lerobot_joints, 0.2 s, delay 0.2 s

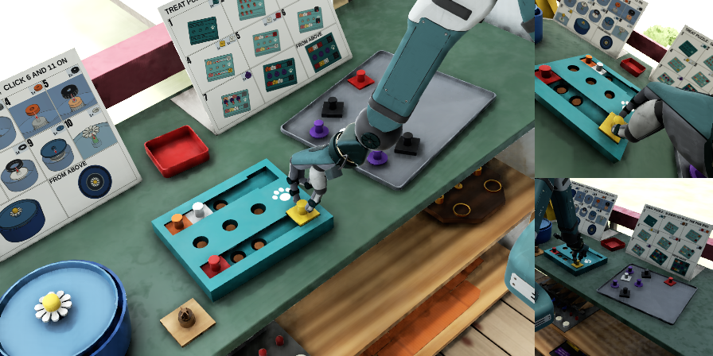R joints -28 37 122 -19 25, 516 271 885, -3 27 -96, 99 14 1, 7, tips 15 32 124, 15 63 125, 6 44 68. Torso joints 663. Camera -222 764 1785, 63 -36 -68, -57 -82 -9
{"j1.pos": -27.7, "j2.pos": 36.7, "j3.pos": 121.9, "j4.pos": -18.8, "j5.pos": 25.2, "grip.pos": 7, "thumb_x.pos": 15.0, "thumb_y.pos": 31.6, "thumb_z.pos": 124.2, "index_x.pos": 15.1, "index_y.pos": 63.5, "index_z.pos": 125.3, "middle_x.pos": 6.5, "middle_y.pos": 44.0, "middle_z.pos": 68.4, "t1.pos": 663.2}

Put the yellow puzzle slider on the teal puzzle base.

{"j1.pos": -27.8, "j2.pos": 38.3, "j3.pos": 121.4, "j4.pos": -19.9, "j5.pos": 25.3, "grip.pos": 0, "thumb_x.pos": 15.0, "thumb_y.pos": 34.9, "thumb_z.pos": 123.3, "index_x.pos": 15.0, "index_y.pos": 60.0, "index_z.pos": 124.4, "middle_x.pos": 6.3, "middle_y.pos": 43.9, "middle_z.pos": 68.6, "t1.pos": 663.2}
